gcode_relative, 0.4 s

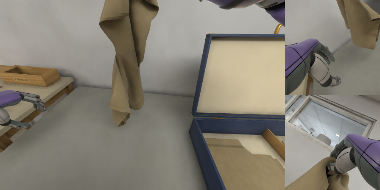R 617 77 621, 79 22 -57, 55 15 82, 3, tips 16 41 123, 21 60 124, 4 59 125, -13 56 122. L 437 376 252, 32 -12 -94, -89 31 -34, 45, tips 15 -17 124, 21 -77 125, 4 -77 125, -12 -77 122. Base. Head 3 36. Camera 184 5 536, 81 4 -59, 5 -100 0

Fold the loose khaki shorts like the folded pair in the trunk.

T1 G91 G1 X0.0 Y0.0 Z0.0 A0.0 B0.0 C0.0 S0.0
